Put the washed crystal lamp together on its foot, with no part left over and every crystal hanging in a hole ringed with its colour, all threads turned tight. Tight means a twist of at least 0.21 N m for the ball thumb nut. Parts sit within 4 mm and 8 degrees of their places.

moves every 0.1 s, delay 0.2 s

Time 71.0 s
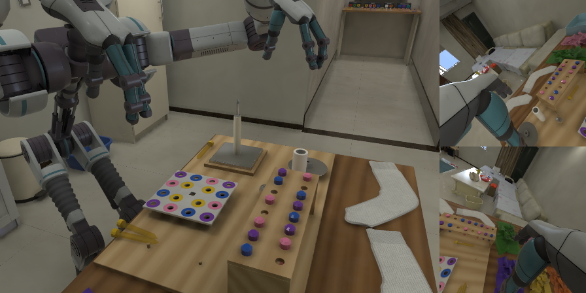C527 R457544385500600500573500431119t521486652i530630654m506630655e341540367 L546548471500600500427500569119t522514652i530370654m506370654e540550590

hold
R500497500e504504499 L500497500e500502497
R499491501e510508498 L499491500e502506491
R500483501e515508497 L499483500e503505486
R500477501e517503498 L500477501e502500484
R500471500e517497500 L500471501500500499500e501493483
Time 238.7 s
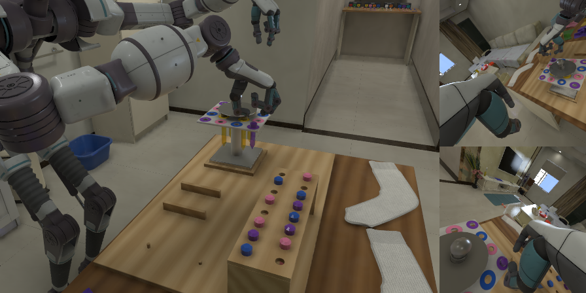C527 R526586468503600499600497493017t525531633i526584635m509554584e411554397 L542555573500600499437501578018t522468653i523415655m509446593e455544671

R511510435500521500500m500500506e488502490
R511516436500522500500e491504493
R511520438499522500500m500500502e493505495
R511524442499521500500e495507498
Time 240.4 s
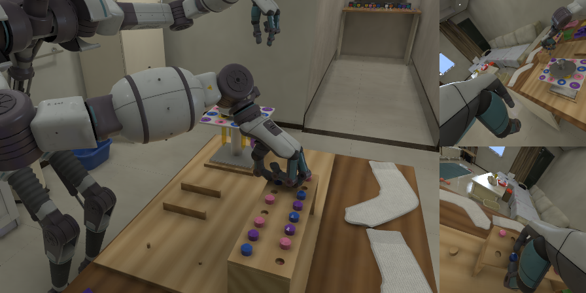C527 R534609419502600498580497440017t524532633i526585635m509554593e404561393 L542555573500600499437501578018t522468653i523415655m509446593e455544671

R500500501
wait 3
Rt499503500i500497500
Rt500505500i501495500
hold
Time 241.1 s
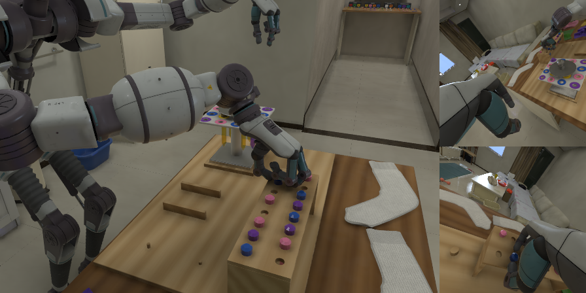C527 R534609419502600498580497440016t524532633i526584635m509554593e405562393 L542555573500600499437501578018t522468653i523415655m509446593e455544671

Rt500503500i500495500
Ri500496500
Rt500501500i500496500
Rt500502500i501495500
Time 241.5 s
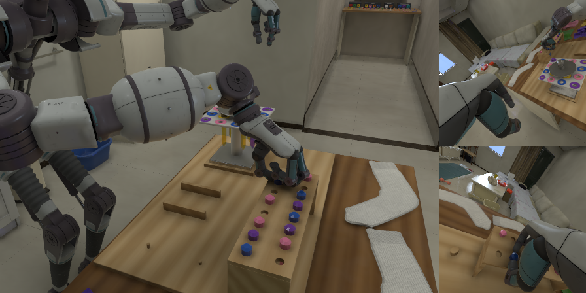C527 R534609419502600498580497440008t524537633i526578635m509554593e405562393 L542555573500600499437501578018t522468653i523415655m509446593e455544671

Rt500498500i500500501
Rt500501499i500499499m500500499
Rt500504498i500497498m500500496
Rt501506498i501494497
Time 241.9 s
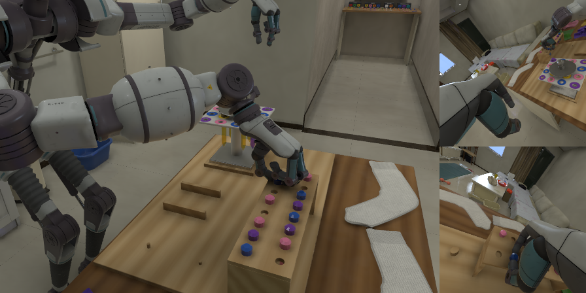C527 R534609420502600498580497440008t524536633i527576636m509554593e405561393 L542555573500600499437501578018t522468653i523415655m509446593e455544671

Rm500500496
R500495500t501506498i501493498m500500496
R500486500m500500496
R500471500t500507498m500500496
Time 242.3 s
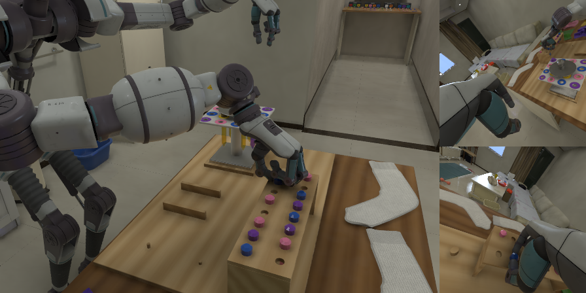C527 R534609419502600498580497440006t524538633i527574635m509554587e405561393 L542555573500600499437501578018t522468653i523415655m509446593e455544671

R500456500m500500496e504478497
R499448503500498500500m500500496e503474496
R497450509500495500500e503476497
R492459522500490500500m500501497e499483496
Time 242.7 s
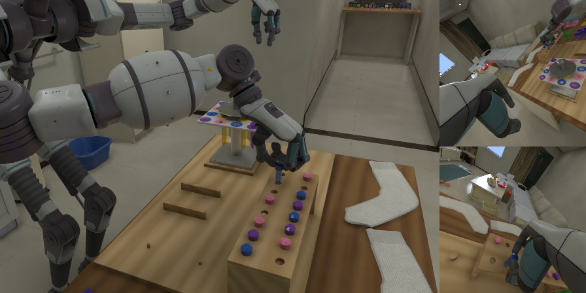C527 R534596419503600498580497440005t524538633i527574635m509554583e405557392 L543555573500600499437501578018t522468653i523415655m509446593e455544671

R486465539500483500500e498487496
R481472552500478501500e497491496
R479475559500475501500e498492497
R478481561500473501500e500495499
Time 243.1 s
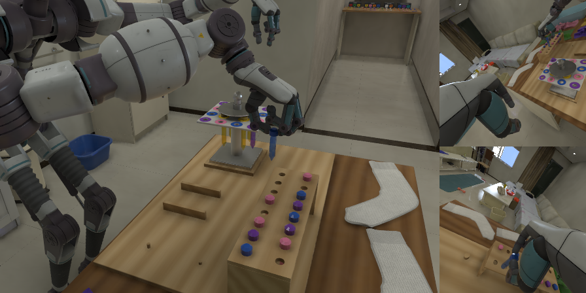C527 R529578433503600498591496458006t523538633i527574635m509555579e405548390 L543555573500600499437501578018t522468653i523415655m509446593e455544671

R477484563501473500500e502497501
R477488563501473501500e504499503
R477492564501474501500e507501506
R480499559501477501500e509504508
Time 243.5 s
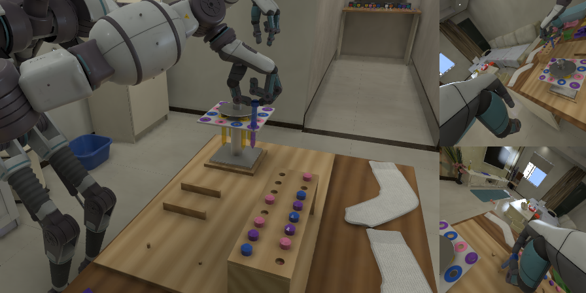C527 R520572458504600498600496493006t523538633i527574635m509555579e405547390 L542555573500600499437501578018t522468653i523415655m509446593e455544671

R483508550501481500500e508509508
R488516534501487501500e504512505
R494519517502493501500e500512502
R498515504
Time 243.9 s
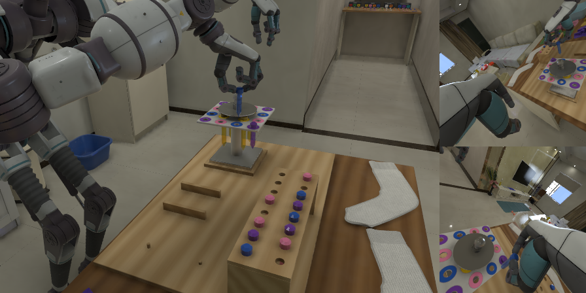C527 R514574478504600499598497520006t523538633i527574635m509555579e409549393 L542555573500600499437501578018t522468653i523415655m509446593e455544671

R500508500501499500500
hold
hold
R500501500
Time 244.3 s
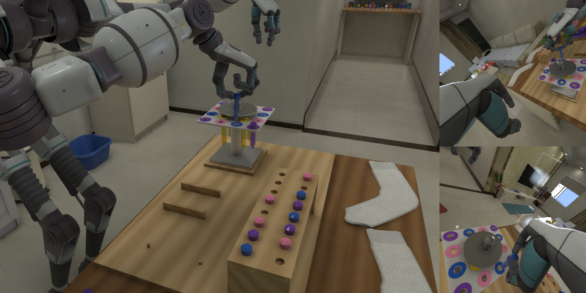C527 R513578479503600500597497523006t523538633i527574635m509555579e408551393 L542555573500600499437501578018t522468653i523415655m509446593e455544671

hold
hold
R500500499
R500500498
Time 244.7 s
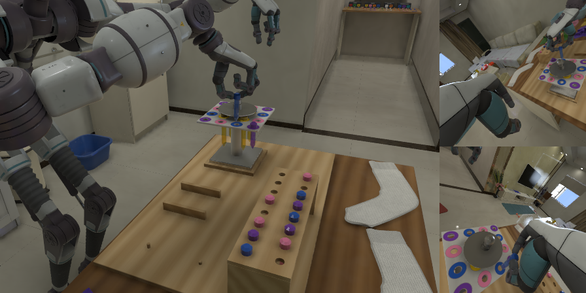C527 R513578479503600500597497523006t523538633i527574635m509555579e408552393 L542555573500600499437501578018t522468653i523415655m509446593e455544671

hold
hold
hold
R500506502499500499500t502507498m500500499
R500512504499500497500
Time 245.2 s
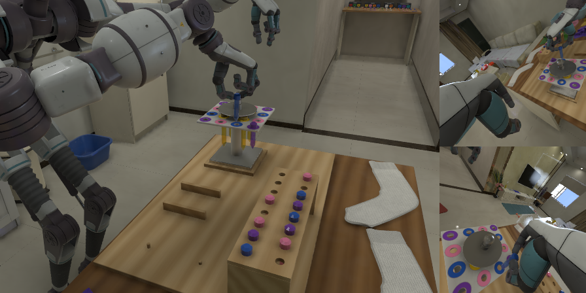C527 R513578479503600500597497523006t523538633i527574635m509555579e408552393 L542555573500600499437501578018t522468653i523415655m509446593e455544671

R500523503
R501529501
R501534500
R500533500e495515500
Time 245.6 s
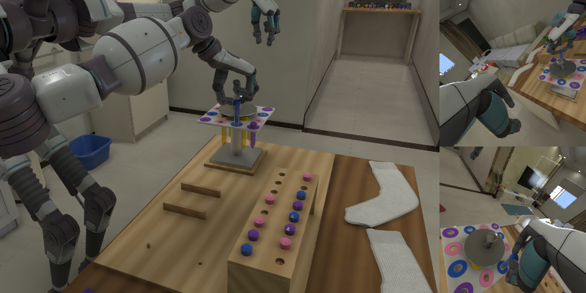C527 R513586480506600499597495523006t524539633i527574635m509555578e407556393 L542555573500600499437501578018t522468653i523415655m509446593e455544671

R500526500
R500517500
R500508501
hold
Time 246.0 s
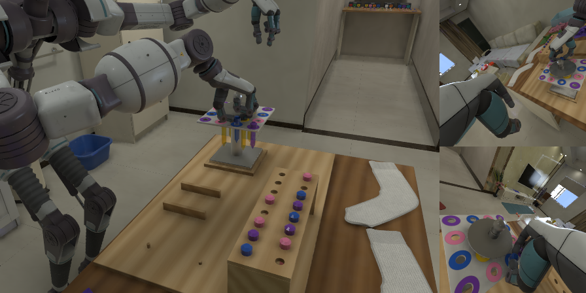C527 R514596480506600499597495523006t524539633i527574635m509555578e405562393 L542555573500600499437501578018t522468653i523415655m509446593e455544671

hold
hold
hold
hold
R500499501
